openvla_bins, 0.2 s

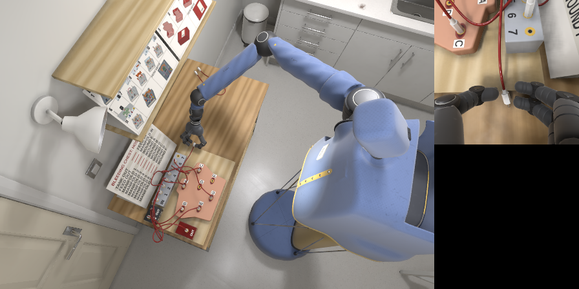R -147 5 1714, -13 72 68, -89 -38 24, 26, tips 0 -25 158, 15 23 160, -15 23 160. Base. Camera 2438, 0 -38 -93

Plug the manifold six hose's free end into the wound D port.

128 131 131 128 128 128 44 128 128 128 128 128 128 128 128 128 128 128 128
